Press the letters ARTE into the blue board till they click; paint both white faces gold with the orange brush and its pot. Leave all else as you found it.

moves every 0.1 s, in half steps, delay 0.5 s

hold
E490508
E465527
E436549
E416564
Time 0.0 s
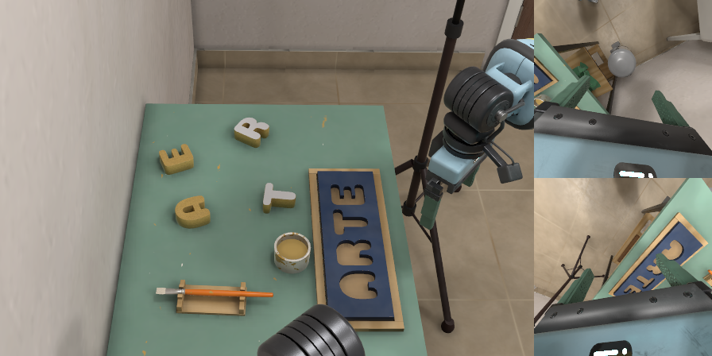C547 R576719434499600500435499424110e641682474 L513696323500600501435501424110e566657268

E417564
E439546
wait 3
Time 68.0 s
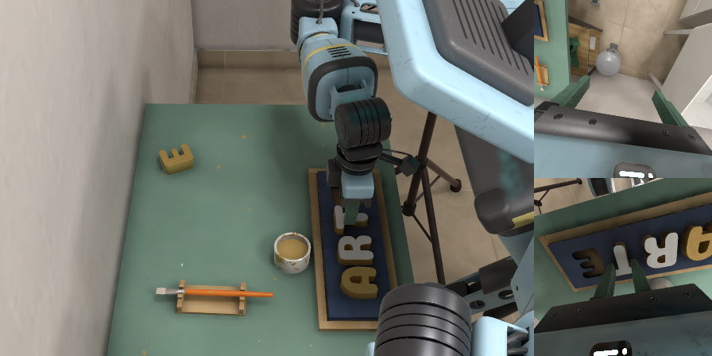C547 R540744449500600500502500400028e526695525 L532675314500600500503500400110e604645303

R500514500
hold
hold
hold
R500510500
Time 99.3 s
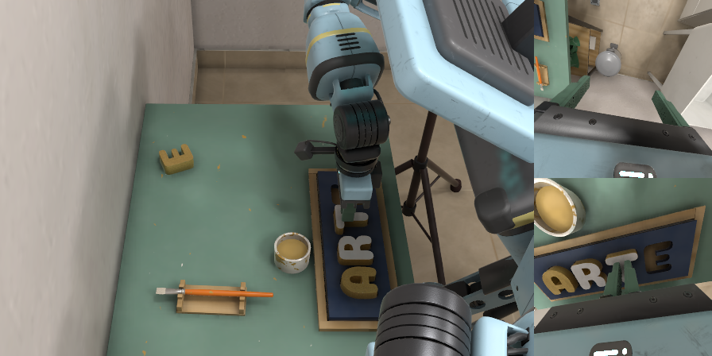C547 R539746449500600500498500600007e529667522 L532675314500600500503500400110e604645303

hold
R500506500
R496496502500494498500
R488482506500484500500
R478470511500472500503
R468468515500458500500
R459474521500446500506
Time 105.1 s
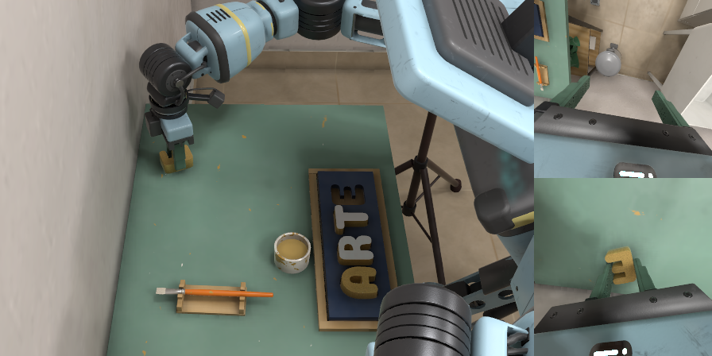C547 R460750487500600500539500408034e527690527 L532675314500600500503500400110e604645303

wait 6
R500492500
R502482500
R512466496
R524456493500504500500
R542454489500506500500
R560460483500508500500
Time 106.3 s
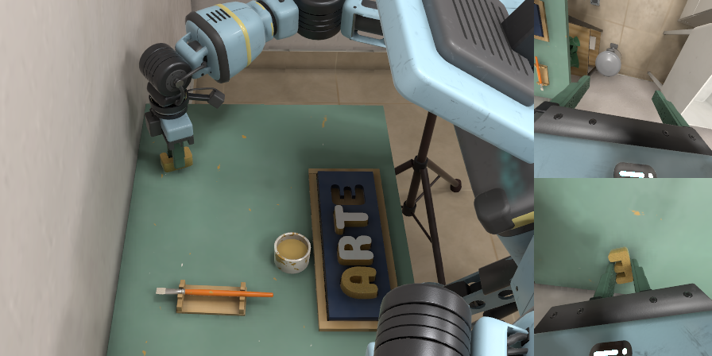C547 R460750487500600500539500408028e527690527 L532675314500600500503500400110e604645303

R577472480500512500500e521474541
R585484476500514500500e525478543
R591494474500512498500e521484537
R591500476500512498500
R589500474500514500500
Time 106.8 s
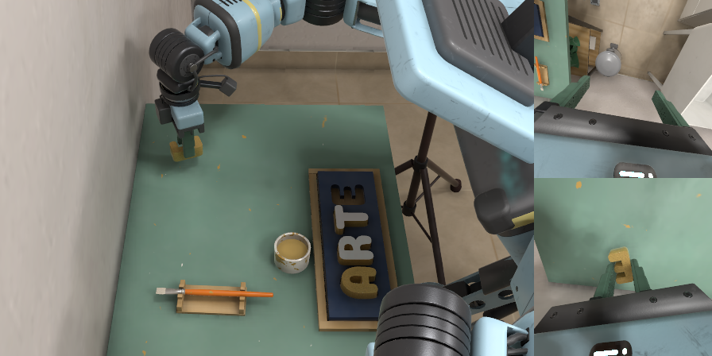C547 R468740485499600500536500407028e529685531 L532675314500600500503500400110e604645303

R591500474500514498500
R591500474498514498500
R591500474498512500500
R591500474500512500500e506488504
R591500474500514498500e502486498
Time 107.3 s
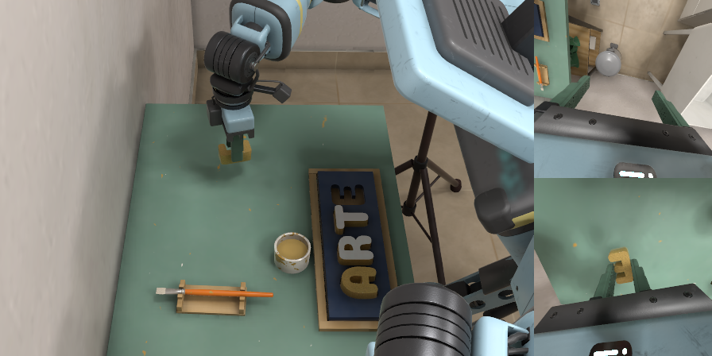C547 R494737478499600500523501403028e536680543 L532675314500600500503500400110e604645303

R593502472500514498500e498488494
R589506474500512498500
R581512478500510498500
R571516480498508500500
R552520485498506500500
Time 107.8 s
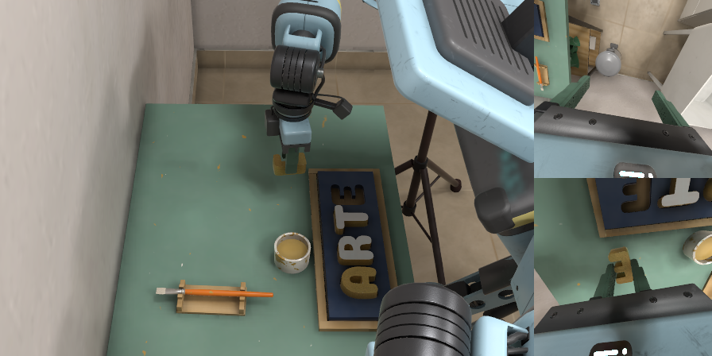C547 R517737472499600500512500401028e538678546 L532675314500600500503500400110e604645303

R532520491
R516516494500502498500
R504508498
hold
hold
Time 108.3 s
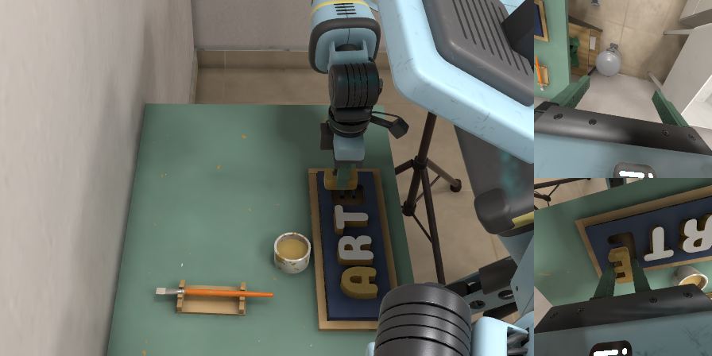C547 R539741466499600500502500400028e536677543 L532675314500600500503500400110e604645303

hold
R500502500
R498504498e498496494
R498506498500498500500e498498494
R498508498e498502494
R500512500500498500500
R498512500
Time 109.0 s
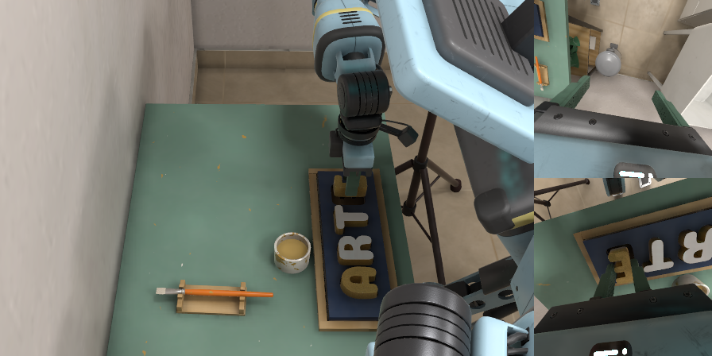C547 R542743465500600500501500400028e535679541 L532675314500600500503500400110e604645303

R500512500
R500510500
R500508500
R500506500500500500526
hold
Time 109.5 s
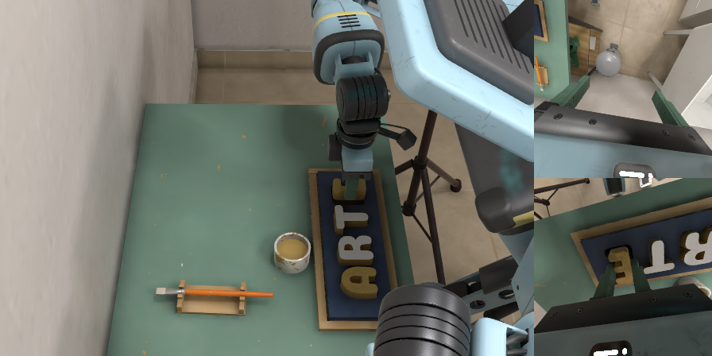C547 R541745465500600500502500400028e534679541 L532676314500600500503500400110e604645303

hold
hold
hold
hold
R500494500
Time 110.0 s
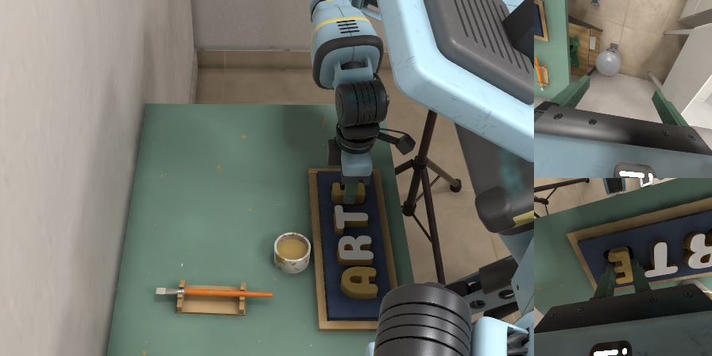C547 R541748465500600500502500400030e534681541 L532675314500600500503500400110e604645303

R500488500
R500484498
R500482496
R500486496
R500492496500500500490
R500498496
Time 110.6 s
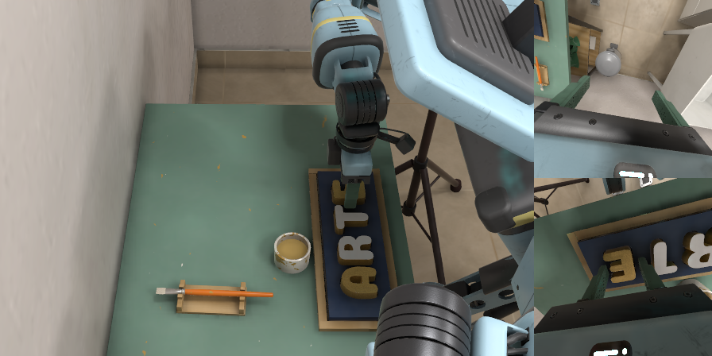C547 R541747465500600500502500400054e534680541 L532675314500600500503500400110e604645303

R500504498500500500465
R500510500
R500512500500500500478
R500514500
R500514500
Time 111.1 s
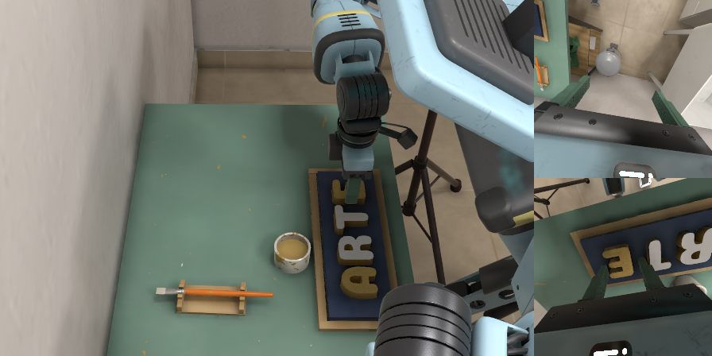C547 R541744464500600500502500400046e534679540 L532675314500600500503500400110e604645303

R502512500
R502512500
R502514500
hold
hold
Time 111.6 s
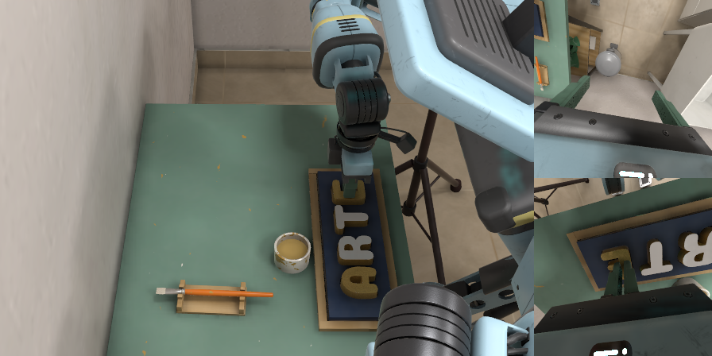C547 R541746463500600500502500400005e534680540 L532675314500600500503500400110e604645303

R500504500500502498500
R498494498500506498500e500490498 Le500500502
R492480490500516496500
R486466482498528492504
R479466475496542490500
R473472469496554488504
R471480463496560486500e492490484
R471488463494560486503
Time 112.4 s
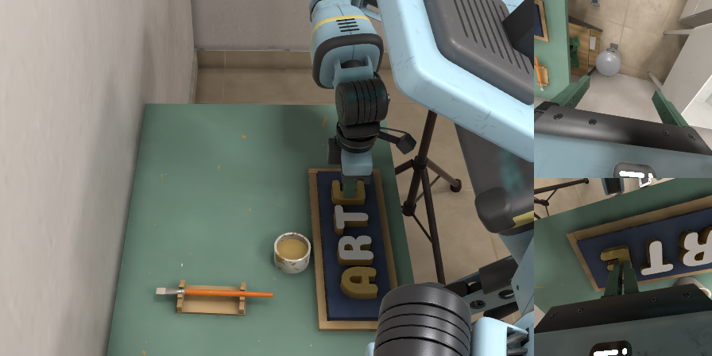C547 R541746463500600500500500400005e534680539 L531676314500600500503500400110e604645303

R469496463492560488500
R467498461490560490504
R467500461490560490500
R467500461488560492503e496504492
R467500461488562494500e498496494
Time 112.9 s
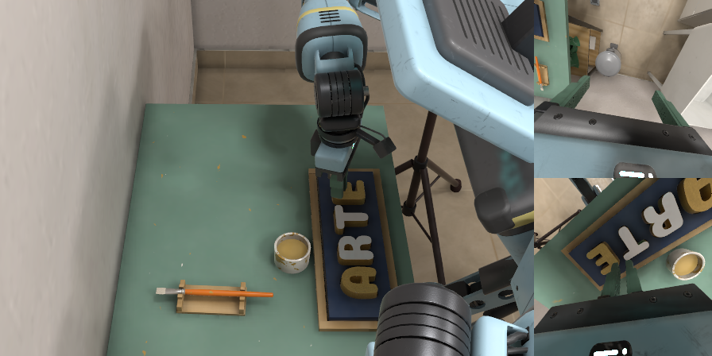C547 R535738456510599495459499409012e532677536 L532676314500600500503500400110e604645303

R465500461486562496504
R463500461486560496500
R461500463486560498503
R463500461484560500500
R463498461484560502504e496490488
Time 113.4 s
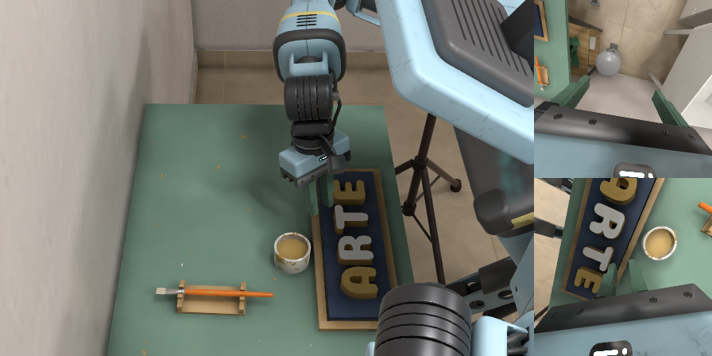C547 R526737445513597479416500446022e530678533 L532675314500600500503500400110e604645303

R461498465486560504500
R459498465486562506500
R459498465486562506500
R459498467486562508503
R459496467488562510500
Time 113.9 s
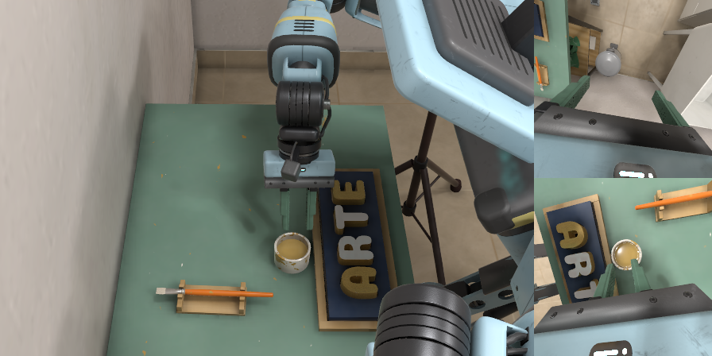C547 R516737434499592462400499501029e530679531 L532676314500600500503500400110e604645303

R459496469490562512500e485492446
R459496471490562512500e486494434
R459498471490562512500
R459498471492560514500
R459500473496560514500
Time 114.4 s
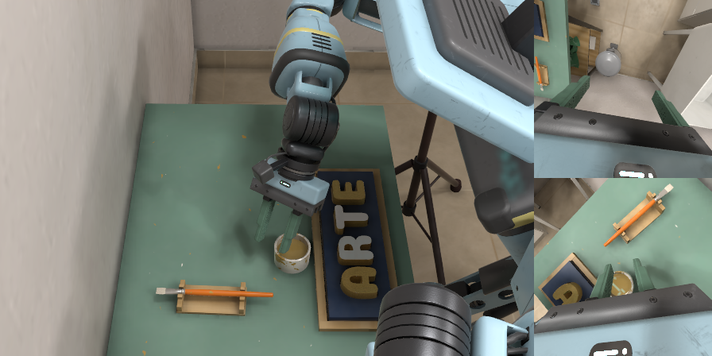C547 R505736425471586458417499556036e527676524 L532675314500600500503500400110e604645303

R461502471496556514500
R465506473498550514500e502508410
R470508479500538510500
R480508486500526506500
R490510494500514504500
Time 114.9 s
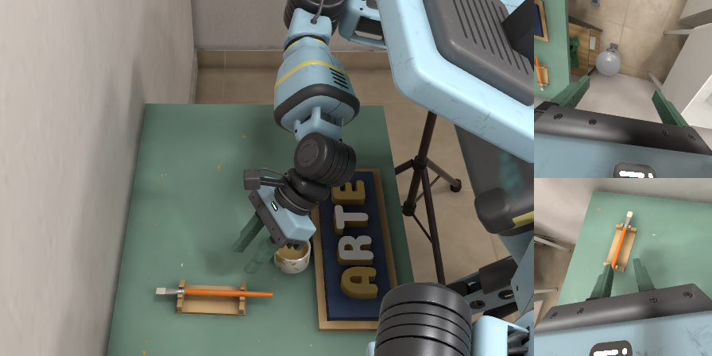C547 R492736416440577479466499594036e523678500 L532675314500600500503500400110e604645303

R496508498
hold
hold
hold
R500508500
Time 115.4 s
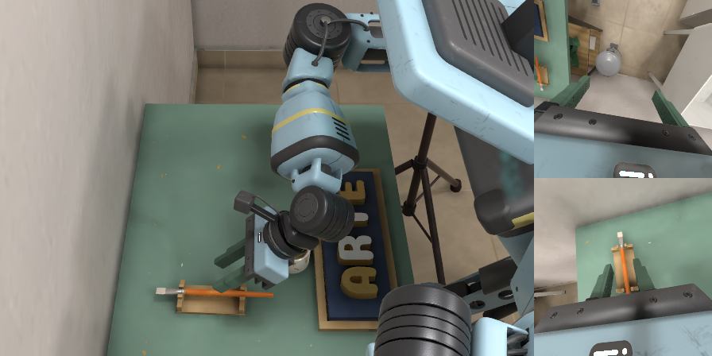C547 R485737410430571501502500600036e523680484 L532676314500600500503500400110e604645303

R498518500
R494530500
R494536500500500500492
R496538500
R496534502498500500494
R498524502
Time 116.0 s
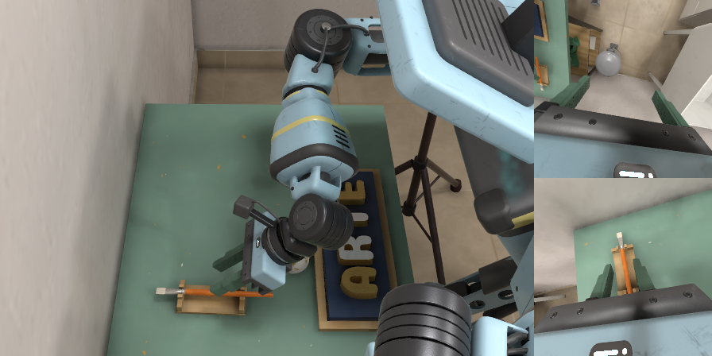C547 R484739410429571503504500600036e523682483 L532675314500600500503500400110e604645303

R500514500
hold
R500502500
R500500500500500500478
hold
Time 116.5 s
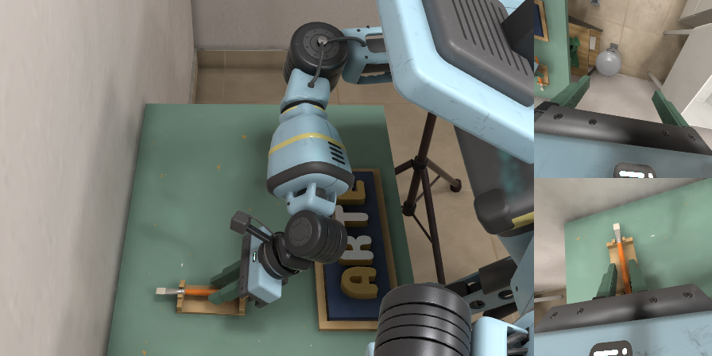C547 R483748410429571502504500600022e523687482 L532675314500600500503500400110e604645303

R500500500
hold
hold
hold
R500492500
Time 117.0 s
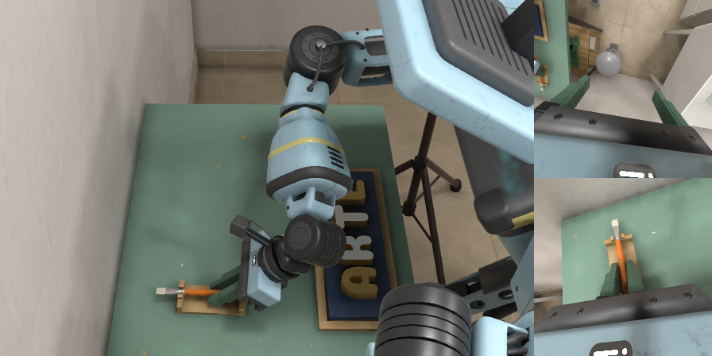C547 R483750410429571502504500600009e523688482 L532675314500600500503500400110e604645303

R500484500
R506470500500504494500
R516456500500508486500e502472502
R526444503499512476500e504462502
R536440503497516466500e504466504
R540444503493520458500
R544454503491522452500
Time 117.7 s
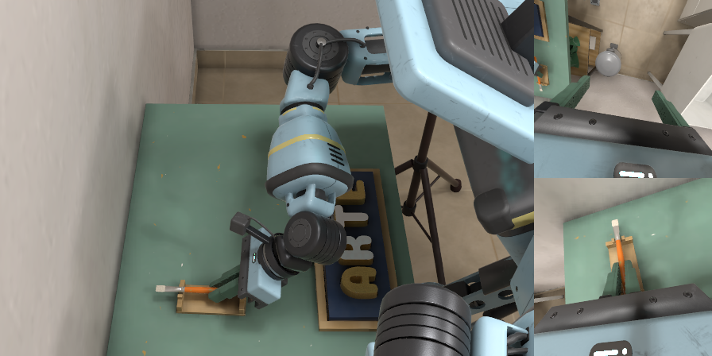C547 R483748410430571503504500600009e523687483 L532675314500600500503500400110e604645303

R542454505489522452500
R540462509489522454500
R534466511487522454500
R530468513483522454500
R528470519481524454500
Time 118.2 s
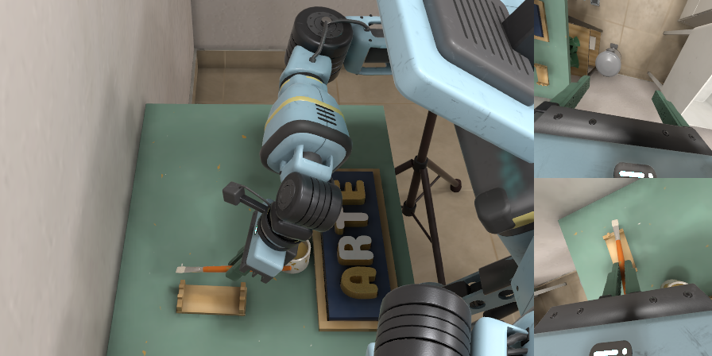C547 R492733411455589508519501598009e524680483 L532676314500600500503500400110e604645303

R528472521481522456500
R525474525479522457500
R523478527477522457500
R523482533475522459500
R525486535473522461500
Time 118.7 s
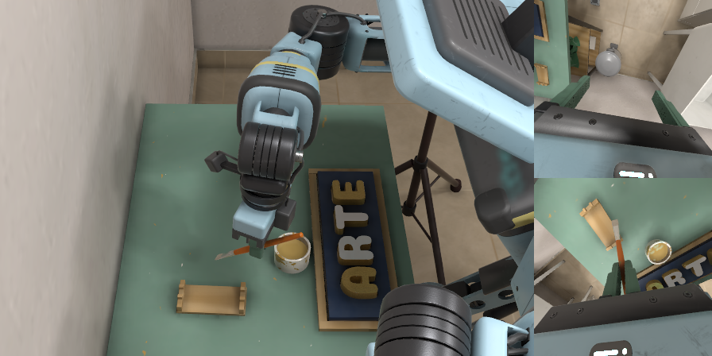C547 R502722413499600499539501592009e523680486 L532676314500600500503500400110e604645303

R527490539473522463500
R529494539473520465500
R529498533479516471500
R523502525484510482500
R514504514490506490500
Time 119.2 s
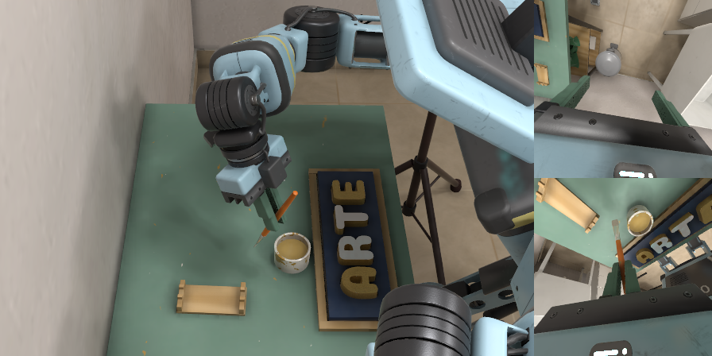C547 R509716421535590474558501582009e522689500 L532676314500600500503500400110e604645303

R506506506
hold
hold
hold
R500506500
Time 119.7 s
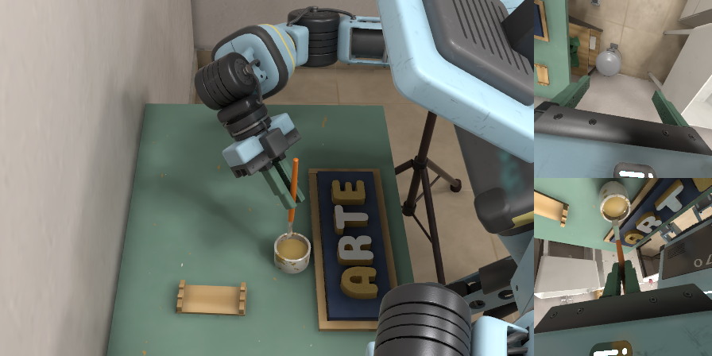C547 R516715430550571451570500572009e525702519 L532675314500600500503500400110e604645303

R502514498
R502524498
R502530500498500498500
R502536500
R502538500
R500532500
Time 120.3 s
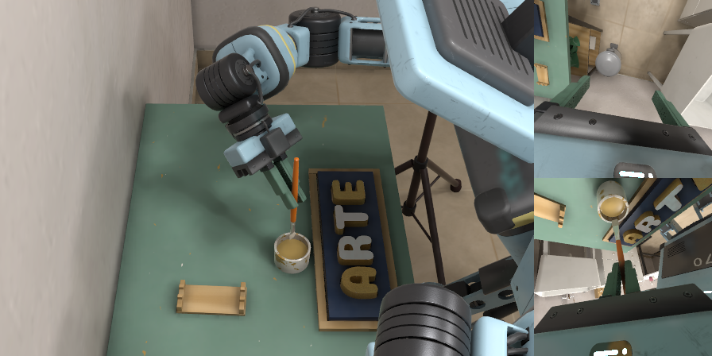C547 R516716430551570450570500571009e525704521 L532675314500600500503500400110e604645303

R500524500
R500514500
hold
R500496500
R500490500
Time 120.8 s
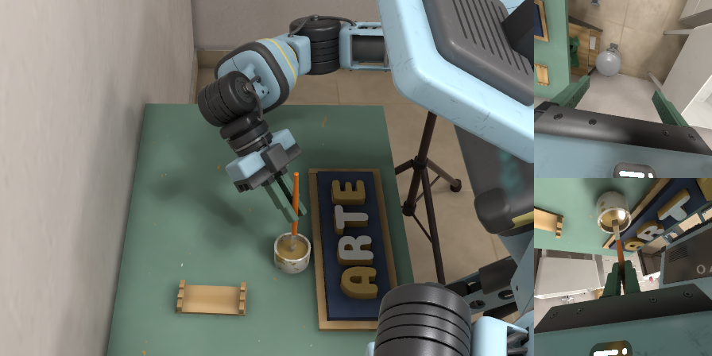C547 R517725430551569450570500572009e527709522 L532675314500600500503500400110e604645303

R500482498
R500476498
R508472498
R520470498
R540472497
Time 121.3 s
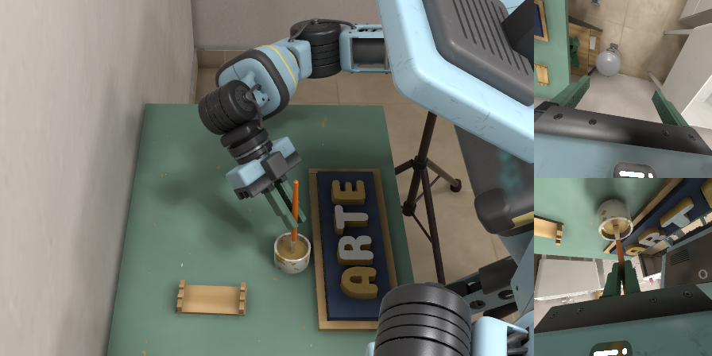C547 R517727430551570450570500571009e527710522 L532675314500600500503500400110e604645303

R562478496
R580486492
R590494490
R586504492
R574510494
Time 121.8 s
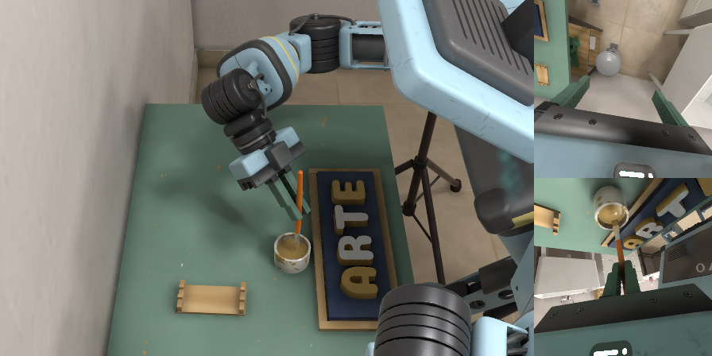C547 R520720429551570450570500571009e526707522 L532675314500600500503500400110e604645303

R552512495
R532512497
R514508498
R502506500
hold
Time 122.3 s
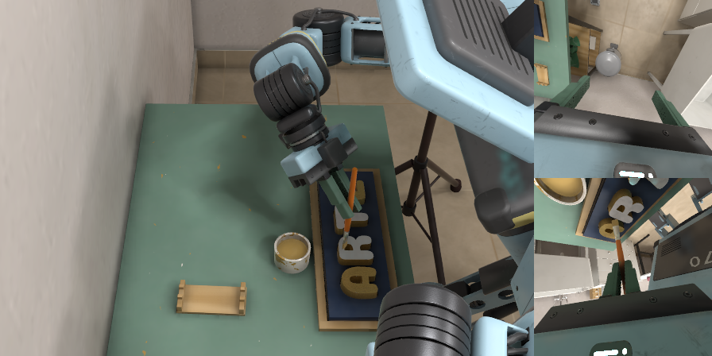C547 R540718428551570450570500571009e528707526 L532675314500600500503500400110e604645303

hold
hold
hold
hold
R502502498
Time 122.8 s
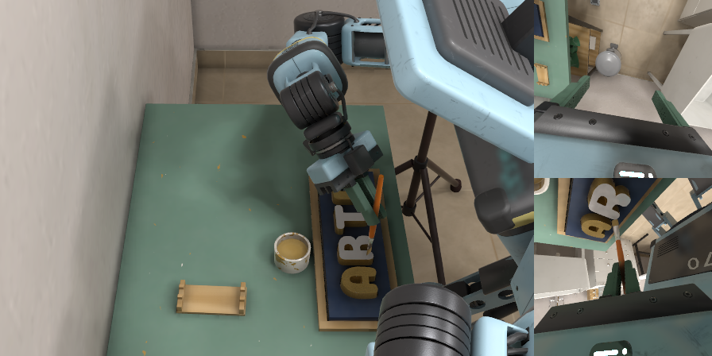C547 R548721427552569450570500572009e529709527 L532675314500600500503500400110e604645303

R504508496
R504508496
hold
R502502500
hold
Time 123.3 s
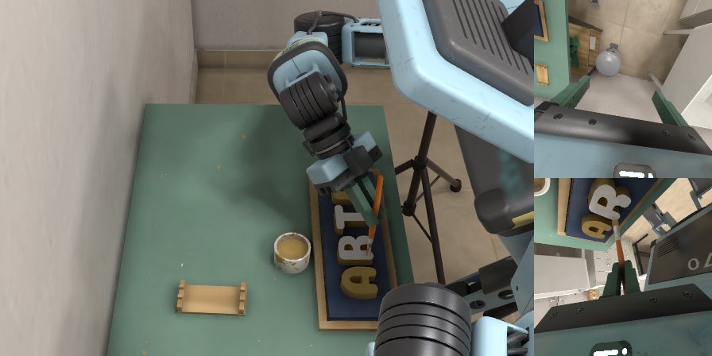C547 R548721427552569450570500572009e529709527 L532675314500600500503500400110e604645303

hold
hold
hold
R500504500
hold
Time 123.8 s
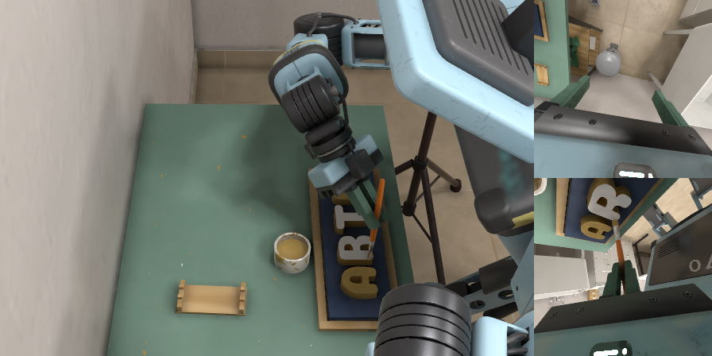C547 R549723426551570450570500572009e529710527 L532675314500600500503500400110e604645303

R500502500
hold
hold
hold
R498502502
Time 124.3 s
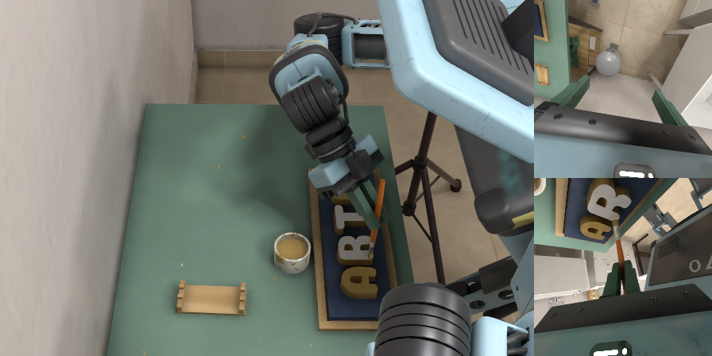C547 R549723426551569450570500572009e529710527 L532675314500600500503500400110e604645303

R496502500
R492502496
hold
R502502504500500502500
R510502512
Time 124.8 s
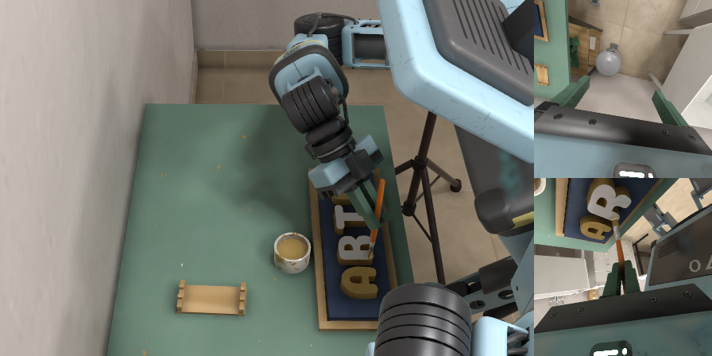C547 R549723426552569450570500572009e529710527 L532675314500600500503500400110e604645303

R514502516
R506502510
R494502496
R486502488
R482502484
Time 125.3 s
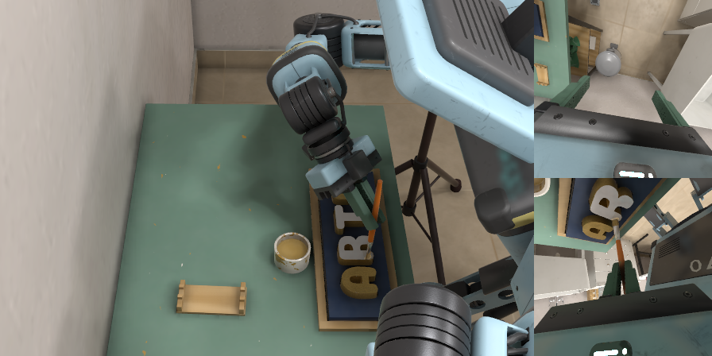C547 R548723426551569450570500572009e529710527 L532676314500600500503500400110e604645303

hold
R504502504
R514502514
R518502518
R510502510
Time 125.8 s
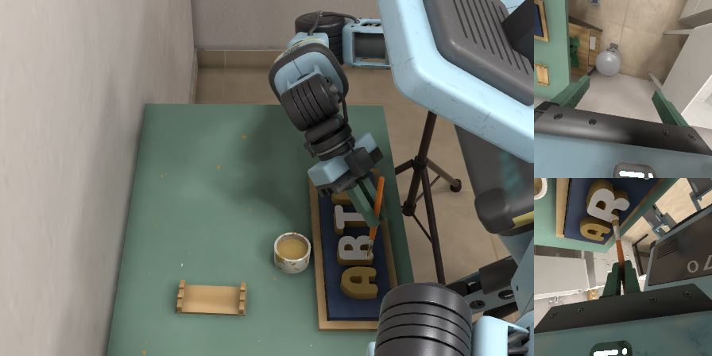C547 R548723427552569450570500572009e529710527 L532675314500600500503500400110e604645303

R494502496
R484502486
R480502482
hold
R504502504
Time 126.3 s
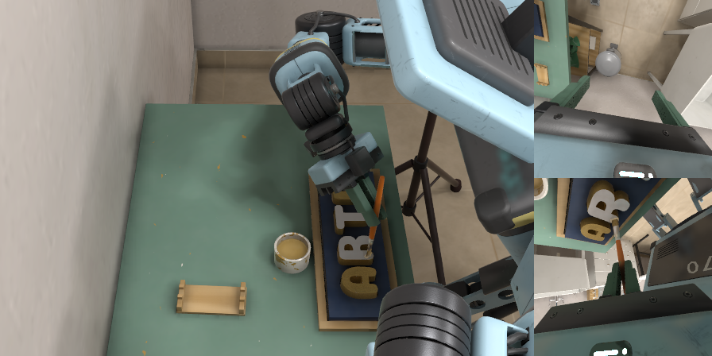C547 R549723428551570449570501571009e530710529 L532675314500600500503500400110e604645303

R514502514
R518502518
hold
R494502496
R482502486
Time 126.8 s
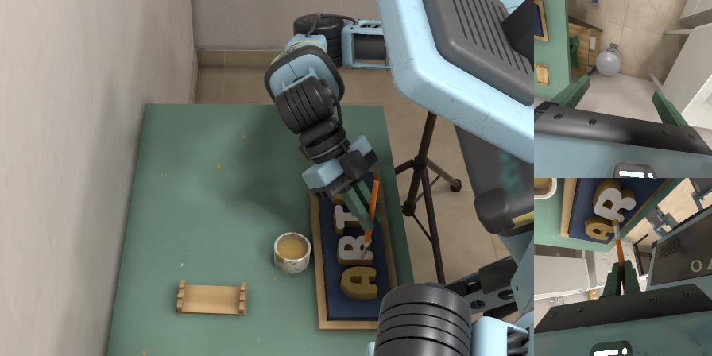C547 R546723426552569450570500572009e528710526 L532675314500600500503500400110e604645303

R478502481
hold
R502502504
R512502514
R518502520
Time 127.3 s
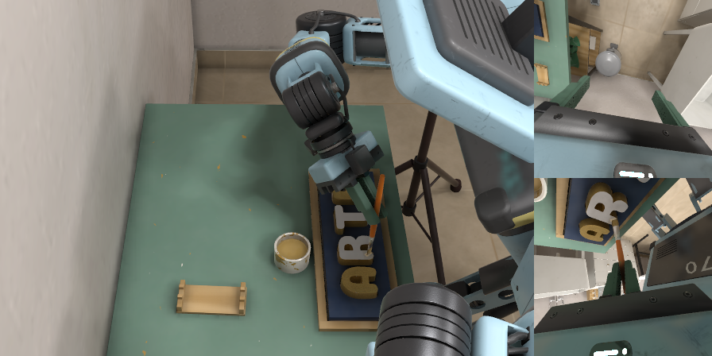C547 R548723428551569450570500572009e529710529 L532675314500600500503500400110e604645303

hold
R494502496
R482502484
R478502479
R486502488
